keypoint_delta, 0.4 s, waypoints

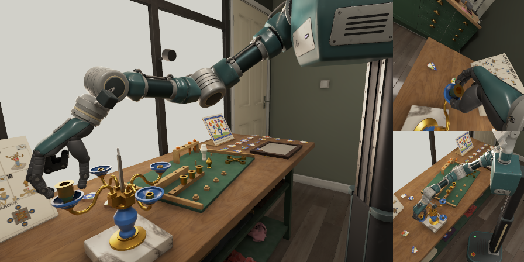R -269 179 403, 1 100 2, -85 2 -53, 40, tips 15 20 125, 23 74 125, 6 74 125, -10 40 66, -21 39 59. Base. Camera 399, -1 19 98, 100 4 0

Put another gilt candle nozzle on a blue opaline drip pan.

R503465526504500503496500499t500499500i500501500m500501500r500500500l500500500 B500500500
